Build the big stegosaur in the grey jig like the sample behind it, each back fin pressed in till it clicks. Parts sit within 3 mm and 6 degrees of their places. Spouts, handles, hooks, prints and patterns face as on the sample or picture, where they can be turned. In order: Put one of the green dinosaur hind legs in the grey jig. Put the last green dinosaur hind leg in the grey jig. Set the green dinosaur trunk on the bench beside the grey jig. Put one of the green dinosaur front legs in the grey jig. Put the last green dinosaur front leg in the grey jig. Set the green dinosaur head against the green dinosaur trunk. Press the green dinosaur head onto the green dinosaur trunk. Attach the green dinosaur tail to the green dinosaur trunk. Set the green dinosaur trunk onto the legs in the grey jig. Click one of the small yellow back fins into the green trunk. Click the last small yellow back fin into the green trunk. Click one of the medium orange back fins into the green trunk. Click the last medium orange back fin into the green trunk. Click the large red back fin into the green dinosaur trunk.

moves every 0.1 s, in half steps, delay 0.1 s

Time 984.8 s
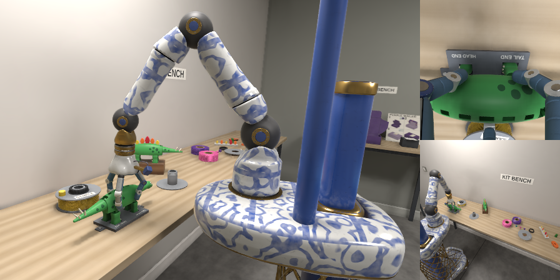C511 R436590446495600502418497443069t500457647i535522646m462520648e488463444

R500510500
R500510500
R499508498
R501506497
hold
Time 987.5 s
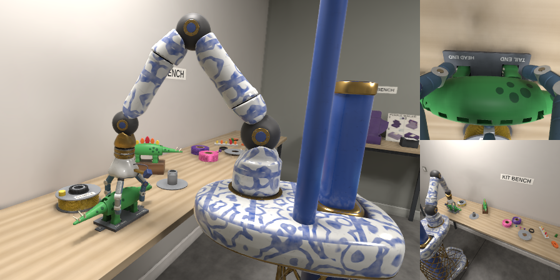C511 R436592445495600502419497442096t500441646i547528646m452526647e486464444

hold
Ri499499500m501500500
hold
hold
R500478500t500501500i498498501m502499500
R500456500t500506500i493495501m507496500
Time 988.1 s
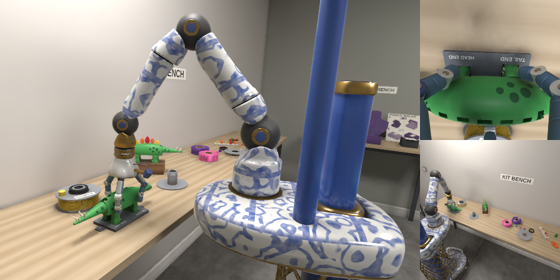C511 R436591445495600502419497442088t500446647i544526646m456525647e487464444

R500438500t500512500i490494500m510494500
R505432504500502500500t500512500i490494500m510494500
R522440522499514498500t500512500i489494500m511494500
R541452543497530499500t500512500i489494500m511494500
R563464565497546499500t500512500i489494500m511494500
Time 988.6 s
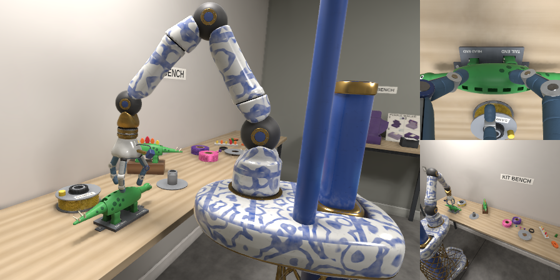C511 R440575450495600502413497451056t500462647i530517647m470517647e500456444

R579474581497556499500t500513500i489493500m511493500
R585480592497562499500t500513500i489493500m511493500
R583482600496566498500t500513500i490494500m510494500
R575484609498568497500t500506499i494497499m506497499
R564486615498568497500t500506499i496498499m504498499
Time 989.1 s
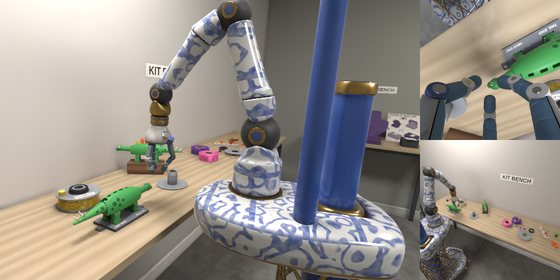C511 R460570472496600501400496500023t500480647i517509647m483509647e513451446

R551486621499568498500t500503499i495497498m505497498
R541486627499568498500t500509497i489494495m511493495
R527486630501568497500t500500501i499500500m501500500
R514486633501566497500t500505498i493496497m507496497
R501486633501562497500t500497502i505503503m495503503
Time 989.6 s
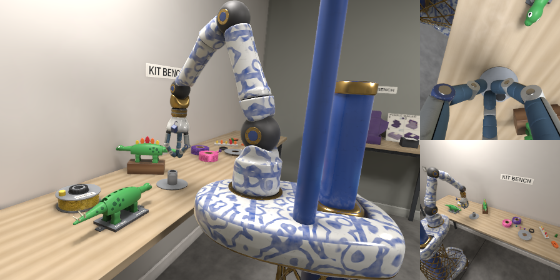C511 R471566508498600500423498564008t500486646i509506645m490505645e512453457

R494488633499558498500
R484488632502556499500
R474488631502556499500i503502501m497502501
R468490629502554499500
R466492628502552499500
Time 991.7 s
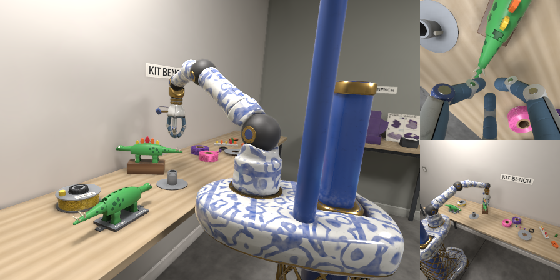C511 R461560571500600500500500600016t500484647i514508647m486508647e493489496

B497481500
B497477500
B497474500
B497471500
B496468499
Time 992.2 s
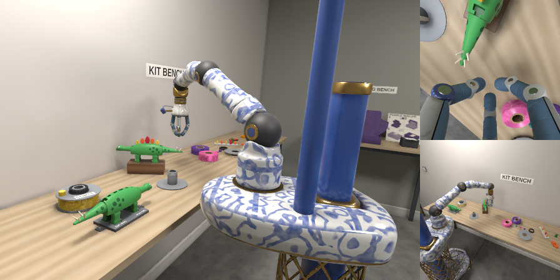C511 R465560582500600500500500600016t500484647i514508647m486508647e496489507

B496465499
B495463500
B495460500
B495458500
B495455500
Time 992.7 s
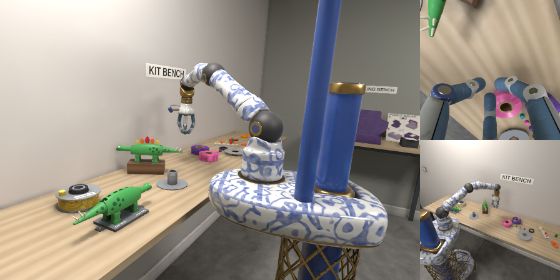C511 R471560601500600500500500600016t500484647i514508647m486508647e503489525

B494453500
B494452500
B494450500
B494449500
B493448499
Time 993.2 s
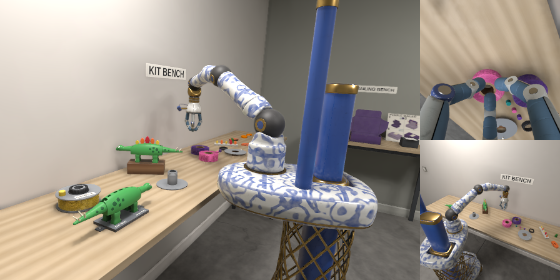C511 R480560625500600500500500600016t500484647i514508647m486508647e511489549

B493447499
B493445500
B494445500
B494445500
B493445500
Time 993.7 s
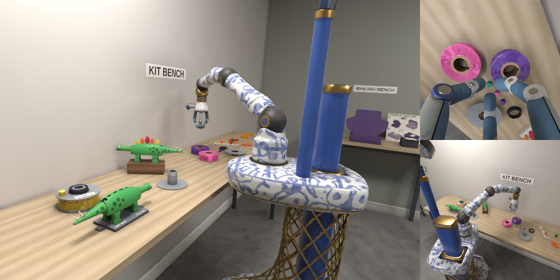C511 R489560653500600500500500600016t500484647i514508647m486508647e520489576

B493446500
B493446499
B494447499
B494448500
B494449500
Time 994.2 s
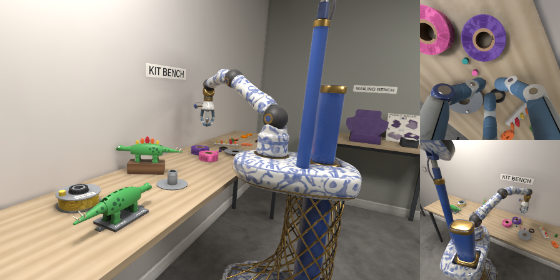C511 R500560684500600500501500600016t500484647i514508647m486508647e532489609

B494450500
B494452500
B494454500
B494456499
B495458499
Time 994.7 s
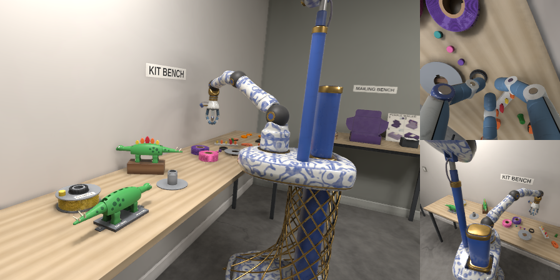C511 R508560708500600500501500600016t500484647i514508647m486508647e540489634

B495461500
B496463500
B496466500
B496469500
B496472500
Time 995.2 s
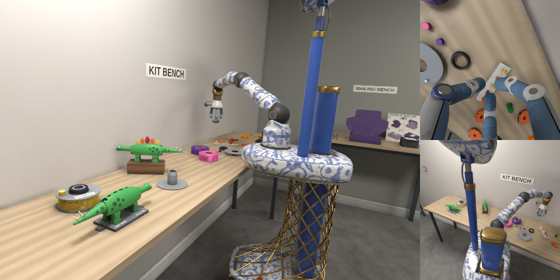C511 R514560725500600500501500600016t500484647i514508647m486508647e545489649

B497475500
B498479500
B498482500
B498485500
B498489500
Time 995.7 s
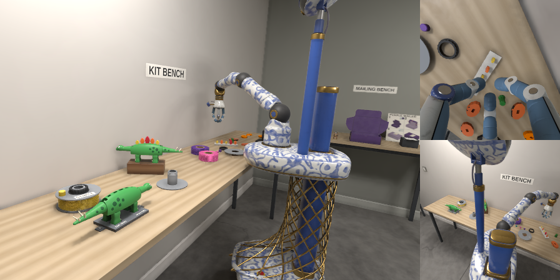C511 R518560737500600500501500600016t500484647i514508647m486508647e550489663

B499492500
hold
hold
hold
hold
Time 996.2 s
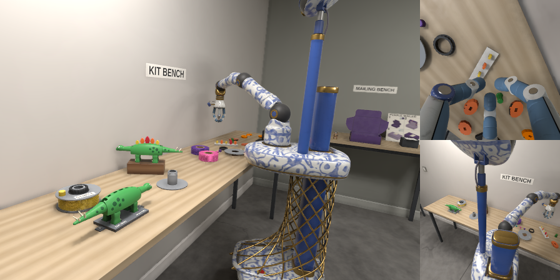C511 R519560739500600500501500600016t500484647i514508647m486508647e551489665

hold
Rt500490500i501500500m499501500
hold
Rt500491500
hold
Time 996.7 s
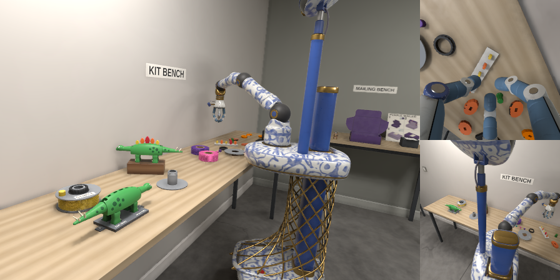C511 R519560739500600500501500600023t500475647i514508647m486509647e551489665

hold
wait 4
R500518500
R499538503
R499560503
R499576503
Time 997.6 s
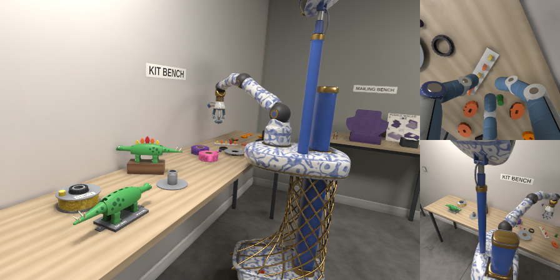C511 R519565739500600500501500600024t500473647i514508647m485509647e550491666

R499582503
R500584504500502500500
R500582504
R499578503
R498566501
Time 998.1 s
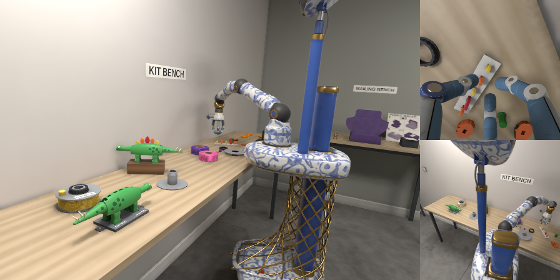C511 R519585740500600499502501600024t500473647i514508647m485509647e548499669

R500554500
R500540500
R500528500
R500514500
hold
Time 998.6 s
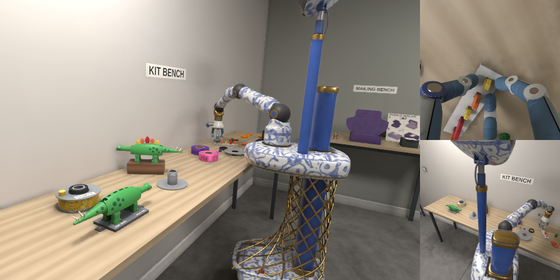C511 R519599740500600500502500600024t500473647i514508647m485509647e547506671

hold
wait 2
Rt500506500i495497500m505497500
hold
Rt500506500
Rt500506500i495497500m505497500
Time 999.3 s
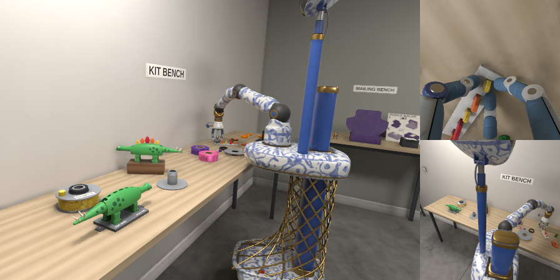C511 R519599740500600500502500600018t500477647i512507647m488507647e547506671

Rt500506500i495497500m505497500
Rt500506500i495497500m505497500
Rt500506499i495497499m505497499
Rt500507497i491495494m509494494
Rt500519489i476486480m524486480
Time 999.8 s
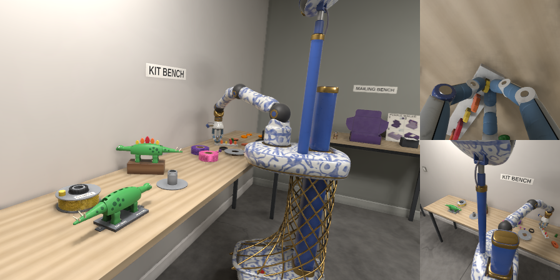C511 R519599740500600500502500600006t500484647i507504648m493505648e547506671

Rt500529479i465480463m535479463
Rt500532477i463479460m537479460
hold
Rm536479461
hold
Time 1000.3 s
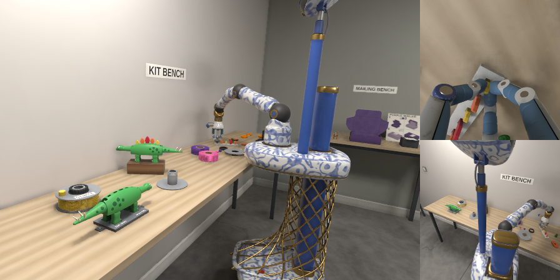C511 R519599740500600500502500600000t500487645i505503646m495503646e547506671

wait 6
R500480500
R499456498
R498432489500498500500
R496420477500496500500
R491426448500492500500
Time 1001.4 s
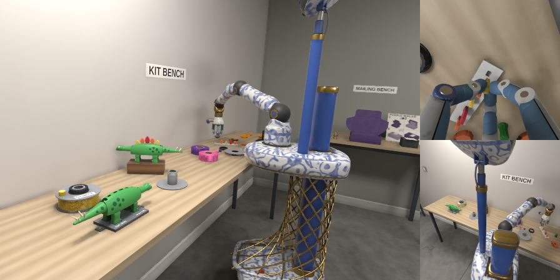C511 R518589739500600500501500600000t500487645i505503646m495503646e547501669

R487442417500486500500
R481462391499482498500
R478478379499482498500
R477490372499480498500
R478492370499480498500
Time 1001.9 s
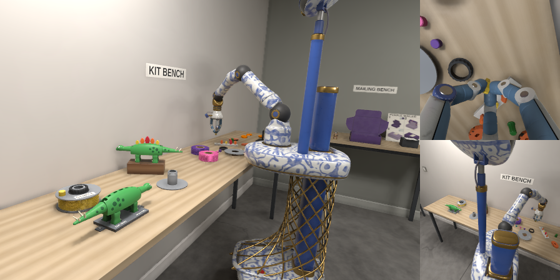C511 R513577710500600501485499599000t500487645i505503646m495503646e547475647

R477492368499478498500
R477494368499478498500
R477494368499480498500
R476494371499480498500
R476494371499480498500
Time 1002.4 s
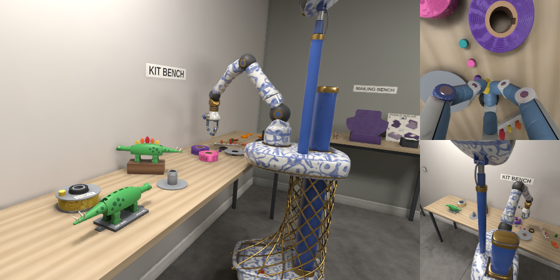C511 R507576675500600502466498594000t500487645i505503646m495503646e550463628

R478494370499480498500
R478494370499478498500
R476492371497478499500
R477492372497480499500
R477494372499480498500
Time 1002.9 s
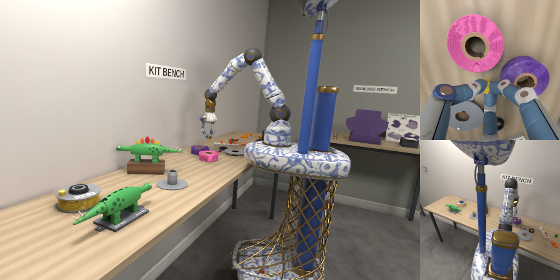C511 R501574644501600502450499586000t500487645i505503646m495503646e554458615

R477494372499480498500
R476494371497480499500
R476494371497478499500
R478494370499478498500
R478494370499480498500
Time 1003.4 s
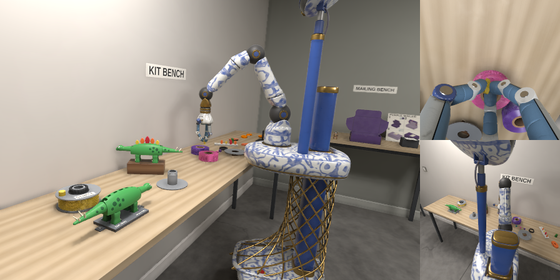C511 R495573609502600502434500575000t500487645i505503646m495503646e555457603

R477494372498480501500
R477494372498480501500
R476494371499480498500
R476494371499478498500
R479494371497478499500
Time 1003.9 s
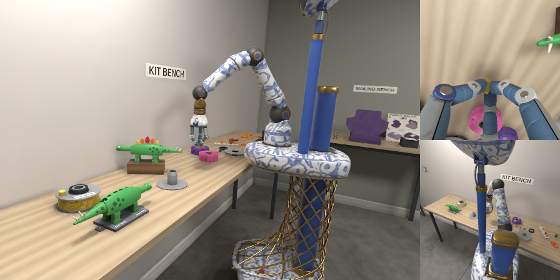C511 R488571574503600503421500561000t500487645i505503646m495503646e551461591

R480494378498480501500
R482496388498482501500
R484498417500486500500
R490498446500492500500
R495498475498496501500
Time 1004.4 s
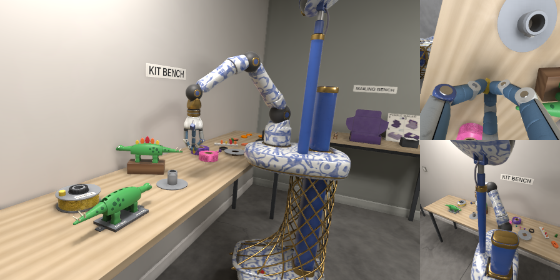C511 R483570545503600504412501548000t500487645i505503646m495503646e545470577

hold
hold
hold
hold
B501504500
B503510500
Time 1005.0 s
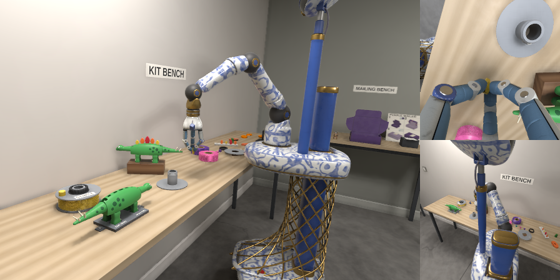C511 R483570544502600503412501547000t500487645i505503646m495503646e545470577

B505518500
B507526500
B508532500
B510538500
B511544500
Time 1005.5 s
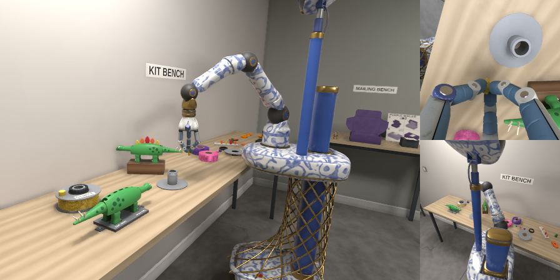C511 R477570533502600503412501547000t500487645i505503646m495503646e538470563

B513549499
B514552499
B515555500
B515557500
B515558500
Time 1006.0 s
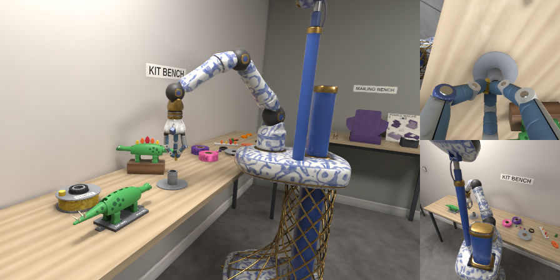C511 R464570508502600503412501547000t500487645i505503646m495503646e525470537

B515557500
B515556500
B515554500
B514551500
B512547499
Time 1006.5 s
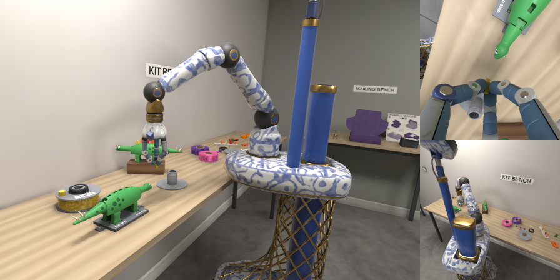C511 R450570480502600503412501547000t500487645i505503646m495503646e511470510

B511543499
B509537500
B508530500
B506523500
B505516500
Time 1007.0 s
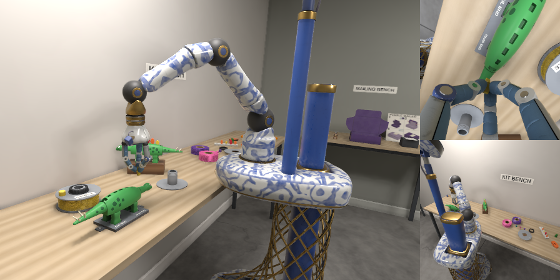C511 R441570463502600503412501547000t500487645i505503646m495503646e503470495

B502509500
hold
hold
hold
hold
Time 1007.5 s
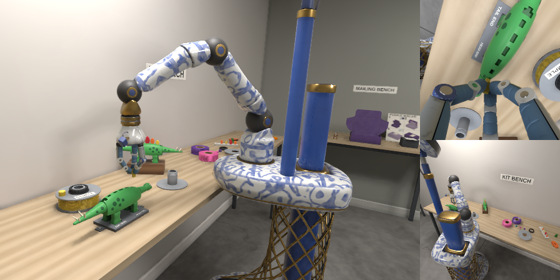C511 R439570459502600503412501547000t500487645i505503646m495503646e501470491

hold
hold
R494510501497498499500
R488522503497496499500
R489528504
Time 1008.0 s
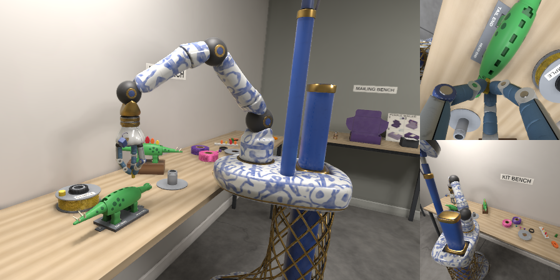C511 R438572459502600502411501546000t500487645i505503646m495503646e500472491

R494528501
R500518500498500501500
hold
hold
hold
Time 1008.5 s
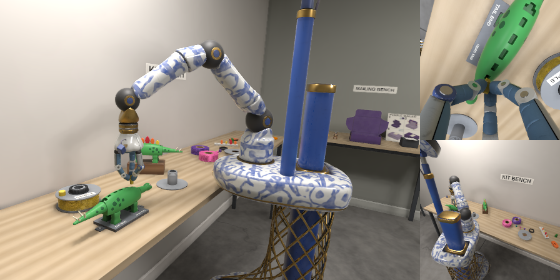C511 R437576459502600501411502546000t500487645i505503646m495503646e498473491

hold
R500504500
R500508500500498500500
R500510500
R500510500
R502508499
